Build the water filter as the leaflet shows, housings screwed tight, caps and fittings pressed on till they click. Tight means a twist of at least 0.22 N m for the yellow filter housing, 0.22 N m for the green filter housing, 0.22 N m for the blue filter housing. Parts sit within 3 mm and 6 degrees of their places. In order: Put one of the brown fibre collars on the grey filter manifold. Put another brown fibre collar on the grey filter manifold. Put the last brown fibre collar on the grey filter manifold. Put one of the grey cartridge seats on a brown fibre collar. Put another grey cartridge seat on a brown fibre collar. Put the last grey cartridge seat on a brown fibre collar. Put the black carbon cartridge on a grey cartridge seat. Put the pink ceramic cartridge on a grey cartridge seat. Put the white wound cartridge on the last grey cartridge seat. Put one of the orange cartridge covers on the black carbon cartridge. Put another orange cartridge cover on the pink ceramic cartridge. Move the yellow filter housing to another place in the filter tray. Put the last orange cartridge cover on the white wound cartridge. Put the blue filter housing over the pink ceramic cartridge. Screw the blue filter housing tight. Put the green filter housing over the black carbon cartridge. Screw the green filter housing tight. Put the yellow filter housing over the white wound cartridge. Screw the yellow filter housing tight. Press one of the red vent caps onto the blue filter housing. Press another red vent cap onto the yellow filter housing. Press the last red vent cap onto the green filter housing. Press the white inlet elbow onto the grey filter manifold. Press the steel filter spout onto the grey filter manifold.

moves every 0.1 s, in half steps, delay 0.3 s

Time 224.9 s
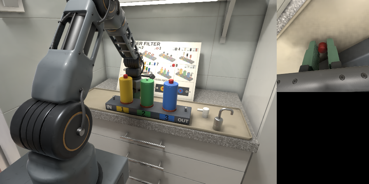C524 R489589423500600500564500423017e468487360

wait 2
R500480500
R500458500
R500432500
R500416500
R502402496
R507396488
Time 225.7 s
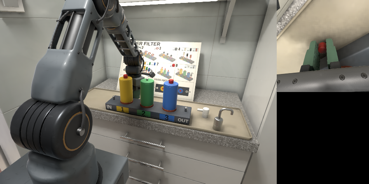C524 R489585424500600500564501423017e467485359

R518402469
R528412448
R538432427
R544448418
R542464422
